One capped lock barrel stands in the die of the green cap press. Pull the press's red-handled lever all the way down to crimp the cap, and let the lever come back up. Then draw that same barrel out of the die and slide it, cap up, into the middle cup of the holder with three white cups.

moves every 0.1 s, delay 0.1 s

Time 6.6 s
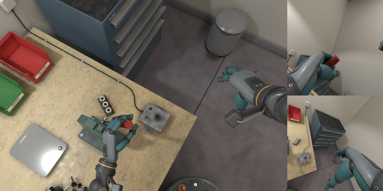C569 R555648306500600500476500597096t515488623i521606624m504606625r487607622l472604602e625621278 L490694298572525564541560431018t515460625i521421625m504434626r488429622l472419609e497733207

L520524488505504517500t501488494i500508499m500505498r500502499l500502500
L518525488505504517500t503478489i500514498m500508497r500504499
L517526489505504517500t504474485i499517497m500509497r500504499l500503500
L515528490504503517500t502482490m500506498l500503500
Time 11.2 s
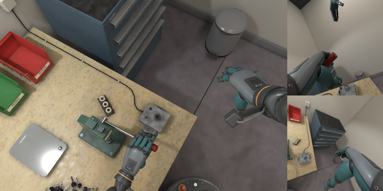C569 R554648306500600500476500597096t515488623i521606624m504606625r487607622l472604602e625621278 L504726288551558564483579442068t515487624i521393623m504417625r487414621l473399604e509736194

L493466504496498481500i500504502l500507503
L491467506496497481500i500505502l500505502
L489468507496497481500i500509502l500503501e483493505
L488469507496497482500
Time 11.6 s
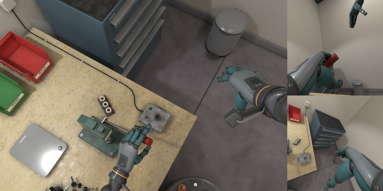C569 R554648306500600500476500597096t515488623i521606624m504606625r487607622l472604602e625621278 L500712291563546562506577436071t515491624i521393624m504416625r487415621l473407608e503734196

L486470508496497482500i500508501
L484471509495496481500i500507500
L484473510495496481500i500507500
L482475511495495482500i500505500l499498499
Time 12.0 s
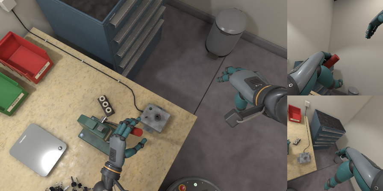C569 R554648306500600500476500597096t515488623i521606624m504606625r487607622l472604602e625621278 L494699295571533562529567432066t515491624i521405625m504416625r487415621l473410609e495730198

L481476512495495482500i500504500
L480478512494495482500i500504500l499497499
L478479513494495483500i500504500
L477481514494494483500i500504500l499496499
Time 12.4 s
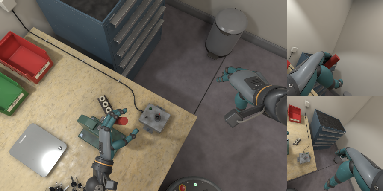C569 R554648306500600500476500597096t515488623i521606624m504606625r487607622l472604602e625621278 L484689301573519565550551429062t515490624i521411625m504416625r487415621l473409609e487724201

L477483514493494483500i500504500l499497499e478475501
L476485514493494483500i500504500e478472501
L475488515493494483500i501504500l500502501
L474490515492494483500i501504500l501504502
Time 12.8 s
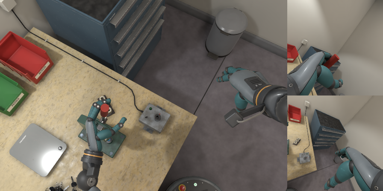C569 R554648306500600500476500597096t515488623i521606624m504606625r487607622l472604602e626621278 L473682308571509570565529430061t515490624i521414625m504416625r487415621l472405607e478714202

L474491515492493484500l501505502
L474493516492493484500l500504501
L474496516491494484500l499501500
L474498516491494485500
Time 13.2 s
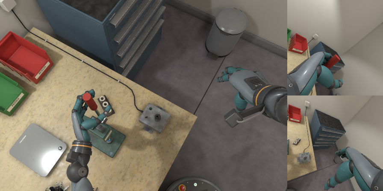C569 R554648306500600500476500597096t515488623i521606624m504606625r487607622l472604602e626621278 L460679316566501575575503434060t515490624i522416625m504416625r487415621l473411609e470701204

L474500515491493485500l500502500
L474502514491493486500e493481517
L475503512491493487500i499502501e497495521
L478504510491494487500e499501522
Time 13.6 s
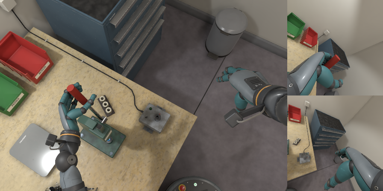C569 R554648306500600500476500597096t515488623i521606624m504606625r487607622l472604602e626621278 L448681324559499581578477443060t515490624i522416625m504416625r487415621l472413609e465690210

L480505506492495489500e500501520
L481503491495497493500e499497506
L482500475i500501500
L483499470i500499499
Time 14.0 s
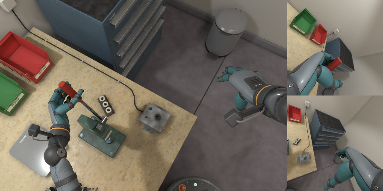C569 R555648306500600500476500597096t515488623i521606624m504606625r487607622l472604602e626621278 L436684324553500585577458452059t515490624i521418626m504416625r487415621l472414609e465689214

L486498473i500498499
R501500500 L492499483
hold
hold
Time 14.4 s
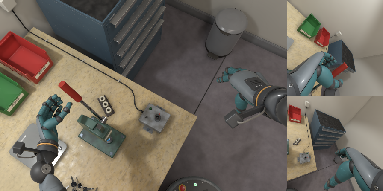C569 R554648306500600500476500597096t515488623i521606624m504606625r487607622l472604602e626621278 L430684315553500585577458452060t515490624i521416625m504416625r487415621l472414609e465687210

hold
hold
hold
L502499497
L502499497
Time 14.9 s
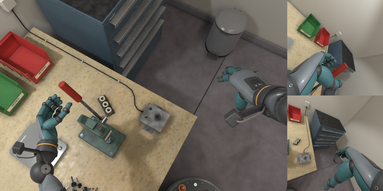C569 R554648306500600500476500597096t515488623i521606624m504606625r487607622l472604602e626621278 L430683315553500585577458452060t515490624i521416625m504416625r487415621l472414609e465687210

hold
L503499498
hold
hold
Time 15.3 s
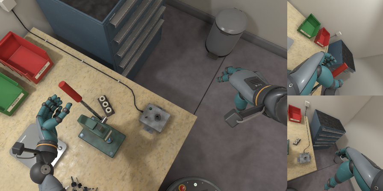C569 R554648306500600500476500597096t515488623i521606624m504606625r487607622l472604602e626621278 L430683315553500585577458452060t515490624i521416625m504416625r487415621l472414609e465686209

hold
Lt500504501i499495501m500509498r500504499
Lt500511501i497487501m501525486r500519492l502513500
Lt500517500i496486500m502534467r502540473l504534491
Lt500517498i496486498m502529457r502537456l506545468
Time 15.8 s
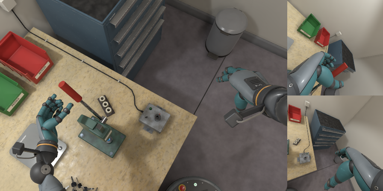C569 R554648306500600500476500597096t515488623i521606624m504606625r487607622l472604602e626621278 L430683315553500585577458452063t515498625i519406626m504435615r487429616l474423610e465686209

Li497491498m502514467r503521456l504531454
Ll502511463
Lm500501494l501500485
Lm500500498l501500498
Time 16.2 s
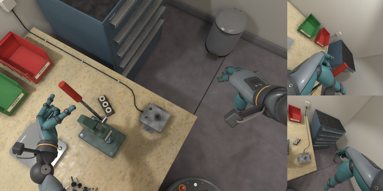C569 R554648306500600500476500597096t515488623i521606624m504606625r487607622l472604602e626621278 L430683315553500585577458452071t515512623i515396624m506456576r490460568l478462563e465686209

R502501499 L502501498r500500499l501500498
R502507499e498508501 L502506498l500499497e500509501
R502515499e498517500 L502514498e500517501
R501521499e498522500 L502520498e500523501
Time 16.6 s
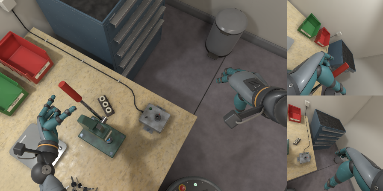C569 R554651306500600500476500597096t515488623i521606624m504606625r487607622l472604602e626622278 L430686315553500585577458452071t515512623i515396624m506456574r490460566l479461560e465688209

R501522499e498522501 L502522498e500524501
R502520499e498521501 L502520498e500522501
R502513499e498516500 L503513498e500517501
R502505499 L503504498
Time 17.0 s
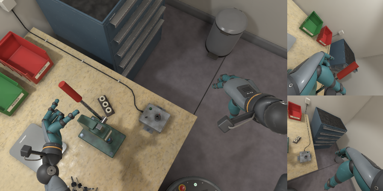C569 R554660306500600500476500597096t515488623i521606624m504606625r487607622l472604602e626632278 L430695315553500585577458452071t515512623i515396624m506456574r490460566l479461560e465697209

hold
hold
hold
hold
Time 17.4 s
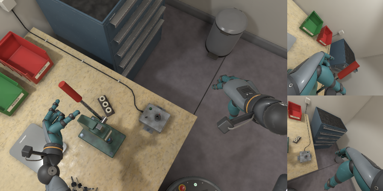C569 R554661306500600500476500597096t515488623i521606624m504606625r487607622l472604602e626633278 L431696315553500585577458452071t515512623i515396624m506456574r490460566l479461560e465699209

L502507492499499502500t500497501i500503501e501502494
L502514486497498504500t500491501i500509501e503505487
L503519482496497506500t500489501i500512501e505514485
L504521480496497506500t500488500i500509499e507519484
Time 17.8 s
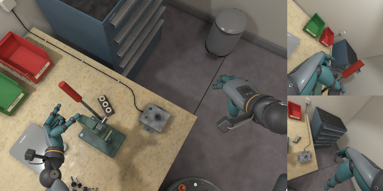C569 R554661306500600500476500597096t515488623i521606624m504606625r487607622l472604602e626633278 L430700312551504586580460455061t515506624i515404626m506456574r490460566l479461560e465700206

L505525478495496507500t500488500i500505498e509521482
L507531476493495510500t500487500i500506499
L510537475492495511500t500486500i500511500
L514539476491495512500t500488500i500513500
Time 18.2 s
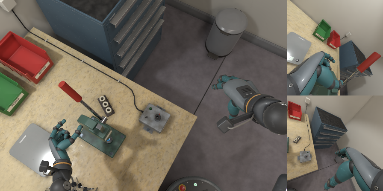C569 R554661306500600500476500597096t515488623i521606624m504606625r487607622l472604602e626633278 L432714302543519588587467464041t515490624i515414625m506456574r490460566l479461560e470709197

L517540478491494512500t500490500i500512500
L520541481492494512500t500501500i500502500
L522541485492495512500t501491498i501511498m500500498r500500498l500500499
L525540488491495512500t500499500i500503500m499500500r500500499l500501500
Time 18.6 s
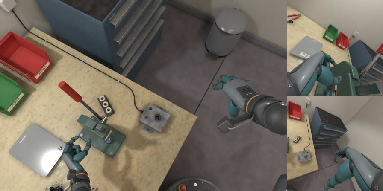C569 R555661306500600500476500597096t515488623i521606624m504606625r487607622l472604602e625633278 L439733293530537588595480476026t515482624i515425625m506456574r490460566l479461560e478717186

L528540491491494512500t500497500i500503500m500500501
L530539495491494512500t500496500i500503500m500500501
L529536500492495511500t501482496i502517496m500500497r500500498l501499498
L524532507494497508500t500501500i500499500m500499500r500500501l500499500
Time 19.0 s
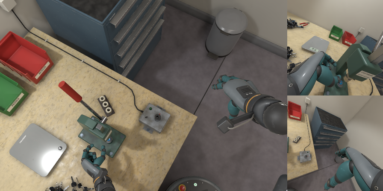C569 R555661306500600500476500597096t515488623i521606624m504606625r487607622l472604602e625633278 L451752290514553584599494487016t515475624i516432625m506457574r490460565l478461560e492732183

L517528514497498505500t499505501m500500501
L509521518498499503500i498491502l500500501
L504514518i499497501
L502510514
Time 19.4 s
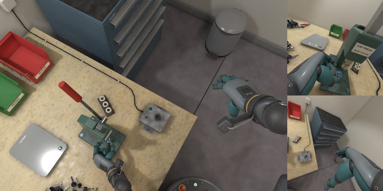C569 R554661306500600500476500597096t515488623i521606624m504606625r487607622l472604602e625633278 L456763296508557581599501490018t515476624i515430625m506457574r490460566l478461560e502744191

L502506509
hold
L501500500
hold
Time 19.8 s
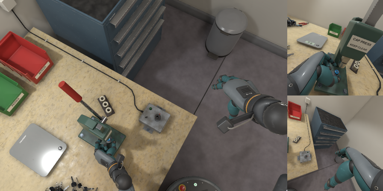C569 R554661306500600500476500597096t515488623i521606624m504606625r487607622l472604602e625633278 L457766300508558581599501489019t515477624i515429625m506457574r490460566l479461560e503746196

L501499499
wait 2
L500499500
L500499501
hold
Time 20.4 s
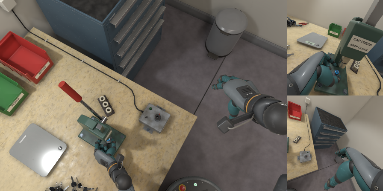C569 R554661306500600500476500597096t515488623i521606624m504606625r487607622l472604602e625633278 L456766300508558581599500489019t515477624i515429625m506457574r490460566l479461560e503746196

hold
L501499499
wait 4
L502502499t500499500i500501500
L503505499t500495500i500505500
L503504500i500505500
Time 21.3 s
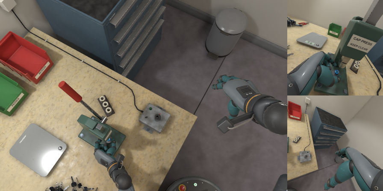C569 R554661306500600500476500597096t515488623i521606624m504606625r487607622l472604602e625633278 L457767300508558581599500489017t515475624i515431626m506457574r490460566l479461560e503747196

Lt500496500i500505500
Lt500496500i500505500
Li500505500
Lt500496500i500506500
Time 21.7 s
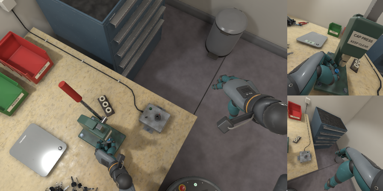C569 R554661306500600500476500597096t515488623i521606624m504606625r487607622l472604602e625633278 L457767300508558581599500489009t515470624i515436626m506457574r490460566l479461560e504747197

Lt500496500i501506500
Lt500496500i501506500
Lt500498500i500504499
Lt501494498i501507497m500500498r500500498l500500499
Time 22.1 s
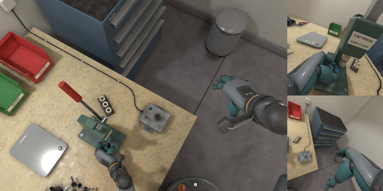C569 R554661306500600500476500597096t515488623i521606624m504606625r487607622l472604602e625633278 L457767300508558581599500489005t515468625i516441626m506457574r490460566l479461560e504747197

Lt501489496i502511495m500500497r500500497l501500497
Lt501488496m500500497r500500497
Lt501487496m500500497r500500497l501499497
L501496499t501490498i501508498m500500497r500500497
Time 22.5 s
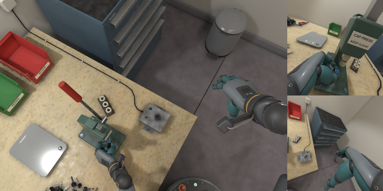C569 R554661306500600500476500597096t515488623i521606624m504606625r487607622l472604602e625633278 L457767300508558581599500489004t515468624i516442625m506456571r490460563l479460556e504747197

L501491499t501491498i501507498m500500497r500500497l500500498
L501486498t502492498m500500497r500500497l500500498
L501482497i501507498m500500497l500500498
L500485489t501493498m500500497r500499498l500499498e493491489
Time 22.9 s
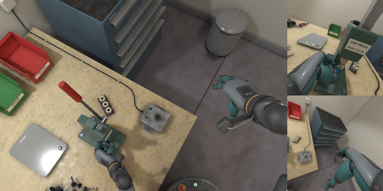C569 R554661306500600500476500597096t515488623i521606624m504606625r487607622l472604602e625633278 L457763300508558581599500490004t515468624i516442625m506456568r490460560l479460554e503746196

L499492478t501494498
L508498481501499499500i501507498m500499499r500499499
L524500496501496498500i501506498r499498500
L536501512501494497500
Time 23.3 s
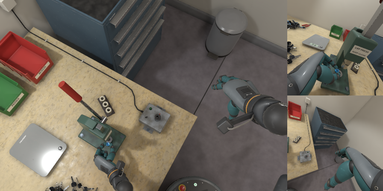C569 R554661305500600500476500597096t515488623i521606624m504606625r487607622l472604602e625633278 L459760293508557582600499491005t515468624i516442626m506456565r490459558l478459553e503743189

L541500524501493497500r500499500e536524532
L540501531500491496500m500501501e529520540
L535501536501489494500t501494499l500500501e517514544
L523501541501488493500e503507549
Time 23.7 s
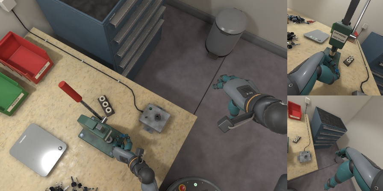C569 R555661306500600500476500597096t515488623i521606624m504606625r487607622l472604602e625633278 L478761307499556583599492506005t515468624i516441625m506456566r490458558l478459553e519754207

L508501545501487493500e490501555
L491501543501486493500e481494554
L474500536501487494500e483490549
L464499529501490495500e487487541
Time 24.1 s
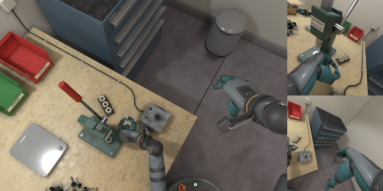C569 R554661306500600500476500597096t515488623i521606624m504606625r487607622l472604602e625633278 L474762326487555582595482527005t515468624i516441625m506456566r490458558l478459553e514752230

L461500523501491495500e487486535
L461500517501493496500
L466500512501495497500
L475501508500496498500
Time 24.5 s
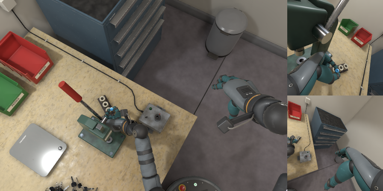C569 R554661306500600500476500597096t515488623i521606624m504606625r487607622l472604602e625633278 L457762335482555581590475537005t515468624i516441625m506456566r490458558l478459553e508746243

L484505504
L492505501500499500500
hold
hold
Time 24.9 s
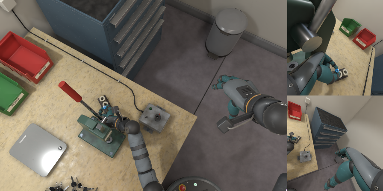C569 R554661306500600500476500597096t515488623i521606624m504606625r487607622l472604602e625633278 L452764337480556581589475539005t515468624i516441625m506456566r490458558l478459553e507745246

L501499500
hold
L501499499
hold
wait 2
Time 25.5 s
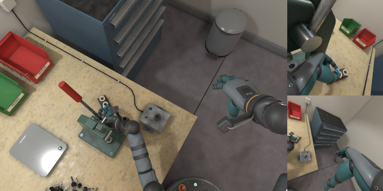C569 R554661306500600500476500597096t515488623i521606624m504606625r487607622l472604602e625633278 L452764337480556581589475539005t515468624i516441625m506456566r490458558l478459553e507745246

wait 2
L500499504
L498500509
L497501511
L497500511
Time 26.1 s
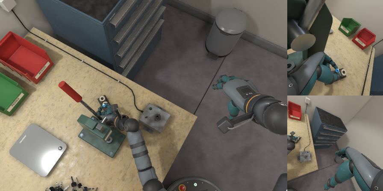C569 R554661306500600500476500597096t515488623i521606624m504606625r487607622l472604602e625633278 L451764340480555581589475539005t515468624i516441625m506456566r490458558l478459553e506743249

L498501509
L499502506
L500502502t502494498i500505499r500501501
L501502499
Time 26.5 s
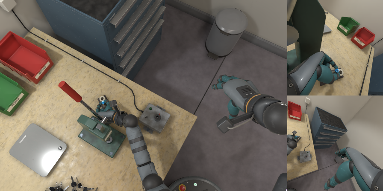C569 R554661306500600500476500597096t515488623i521606624m504606625r487607622l472604602e625633278 L449765343480556581589475539005t515468624i516441625m506456566r490458558l478459553e506741252

L501501499
hold
hold
hold
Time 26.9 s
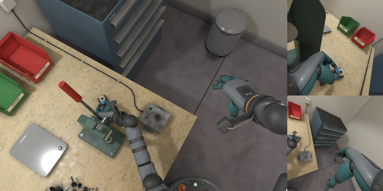C569 R554661306500600500476500597096t515488623i521606624m504606625r487607622l472604602e625633278 L449766343480556581589475539004t517467624i516441626m506456566r490459559l478459553e506741252

L501500499t500491498i502510497r500499499
L501501498t500489497i502512496m500499498r500499498l500500499
Li502513496l500499498
L501500499m500499498r499499498
L501500499t501489497
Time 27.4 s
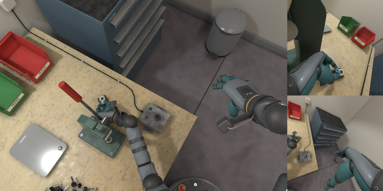C569 R554661306500600500476500597096t515488623i521606624m504606625r487607622l472604602e625633278 L449767343480556581589475539004t516467624i516441626m506455565r490458557l478459552e506741252

Lm500500499
L500499498
hold
L502499499499500504500
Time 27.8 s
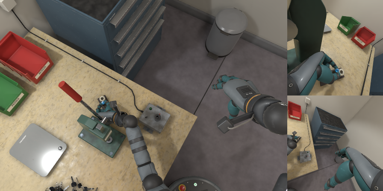C569 R554661306500600500476500597096t515488623i521606624m504606625r487607622l472604602e625633278 L449767343480556581589475539004t516467624i516442626m507455563r489457556l478458552e506741252

L504499500497500508500
L505499501495500511500
L505499502495500512500
L506500501496500511500
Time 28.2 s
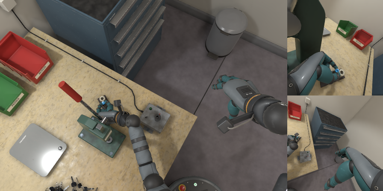C569 R554661306500600500476500597096t515488623i521606624m504606625r487607622l472604602e625633278 L450767343474557578591486540004t516467624i516442626m507455563r489457556l478458552e507741252

L505500500496500509500
L503502500498499505500
hold
L501502499
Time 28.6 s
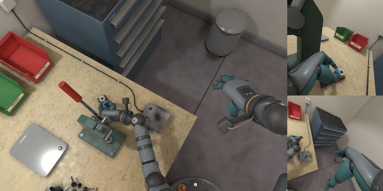C569 R555661306500600500476500597096t515488623i521606624m504606625r487607622l472604602e625633278 L451767344466557575591500541004t517467624i516442626m507455563r489457556l478458552e509741254

hold
L501502499
hold
hold
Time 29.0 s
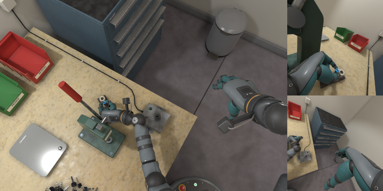C569 R555661306500600500476500597096t515488623i521606624m504606625r487607622l472604602e625633278 L451767344466556575591500541004t517467624i516442626m507455563r489457556l478458552e509741254

L501500499t499489497m500500499r500500499l501500499
L501499499
hold
hold
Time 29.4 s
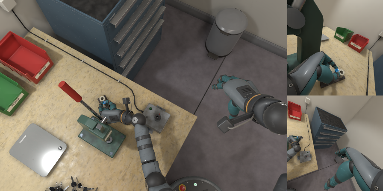C569 R555661306500600500476500597096t515488623i521606624m504606625r487607622l472604602e625633278 L451767344466557575591500541004t516467624i516442626m507455563r490457556l478458551e509741254

hold
L501501499
hold
L502501500
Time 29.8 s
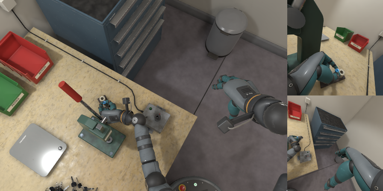C569 R555661306500600500476500597096t515488623i521606624m504606625r487607622l472604602e625633278 L451767344466557575591500541004t516467624i516442626m507455562r490457556l478458551e509741254

L502501499
L501502499
hold
hold
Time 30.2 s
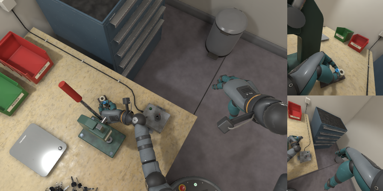C569 R555661306500600500476500597096t515488623i521606624m504606625r487607622l472604602e625633278 L451767344466557575591500541004t516467624i516442626m507455562r490457556l478458551e509741254

hold
L501498499499500500500t499490497i502511496
L500495499500500499500t499491497i502510496
L498494498503500493500
L496495497506500488500t500492498i501509497e493498497
